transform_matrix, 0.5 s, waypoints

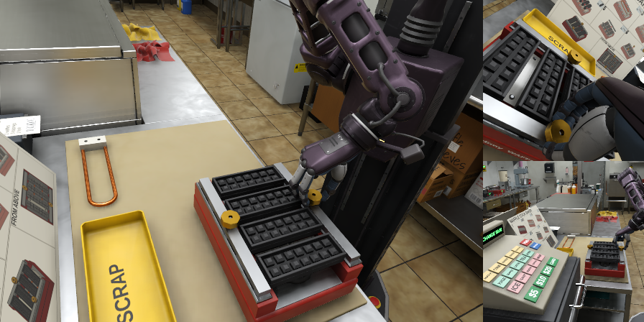R 385 36 114, -1 0 -100, 85 -53 -1, 23, tips 14 21 104, 20 56 105, 5 57 105, -8 33 55, -18 33 50. Base. Camera 797 207 484, -62 -51 -60, -70 71 11
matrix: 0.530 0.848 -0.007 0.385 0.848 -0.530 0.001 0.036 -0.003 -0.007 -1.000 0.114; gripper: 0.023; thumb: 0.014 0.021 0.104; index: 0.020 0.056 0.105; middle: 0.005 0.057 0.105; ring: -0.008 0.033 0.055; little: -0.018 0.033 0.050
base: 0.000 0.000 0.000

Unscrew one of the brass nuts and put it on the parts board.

matrix: -0.483 0.876 -0.006 0.384 0.876 0.483 -0.008 0.035 -0.004 -0.009 -1.000 0.114; gripper: 0.004; thumb: 0.015 0.050 0.093; index: 0.018 0.040 0.101; middle: 0.005 0.043 0.100; ring: -0.008 0.033 0.051; little: -0.017 0.033 0.047
